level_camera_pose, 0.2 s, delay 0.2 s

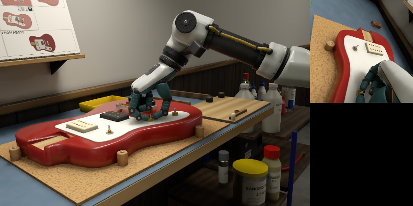R -19 206 664, 0 100 0, -97 0 -23, 3, tips 18 34 106, 19 58 108, 7 45 69, -10 40 63, -21 40 57. Base. Camera 258, -1 24 97, 100 4 0
R495552416500600500403500477003t500500500i500500500m500500500r500500500l500500500 B500500500

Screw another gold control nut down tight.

R495552416500600500403500477006t493499499i508503500
